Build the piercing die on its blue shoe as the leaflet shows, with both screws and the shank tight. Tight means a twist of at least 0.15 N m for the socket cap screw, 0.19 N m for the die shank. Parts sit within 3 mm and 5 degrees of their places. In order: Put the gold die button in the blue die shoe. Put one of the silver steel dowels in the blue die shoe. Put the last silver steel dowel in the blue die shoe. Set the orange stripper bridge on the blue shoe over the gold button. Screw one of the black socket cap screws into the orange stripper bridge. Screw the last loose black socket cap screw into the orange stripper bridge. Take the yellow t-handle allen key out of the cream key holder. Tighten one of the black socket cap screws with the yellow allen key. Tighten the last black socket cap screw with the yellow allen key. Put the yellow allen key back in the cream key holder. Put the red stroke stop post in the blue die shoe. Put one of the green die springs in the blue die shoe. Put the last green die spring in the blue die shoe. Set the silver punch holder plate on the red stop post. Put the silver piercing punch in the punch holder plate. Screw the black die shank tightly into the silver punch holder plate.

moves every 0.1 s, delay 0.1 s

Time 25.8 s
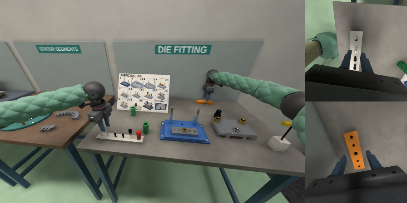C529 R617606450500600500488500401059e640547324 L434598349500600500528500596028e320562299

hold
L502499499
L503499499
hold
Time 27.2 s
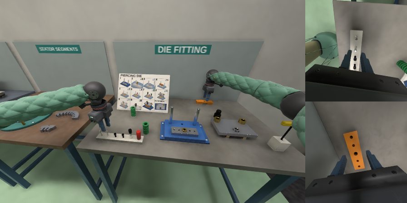C529 R617606450500600500488500401059e640547324 L435598349500600500528500596028e320562299

L500516498
L500515498
L501512499
L501507499
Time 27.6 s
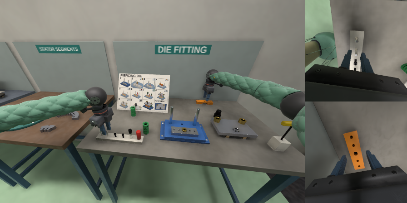C529 R617606450500600500488500401059e640547324 L435605349500600500528500596028e320564298

L501504499
hold
hold
L501499498501500500472
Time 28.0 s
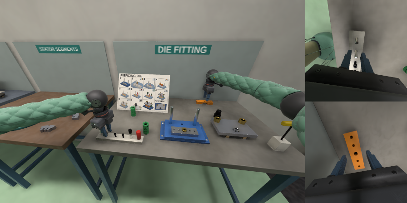C529 R617606450500600500488500401059e640547324 L435608349500600500528500596028e320565298

hold
L500498499
hold
hold
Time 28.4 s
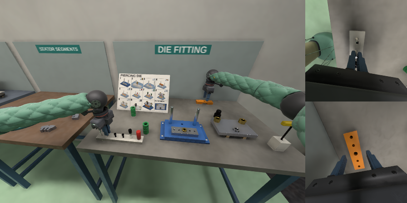C529 R617606450500600500488500401059e640547324 L435608349500600501528499596007e320565298

hold
L501492499
L501483499
L502469499
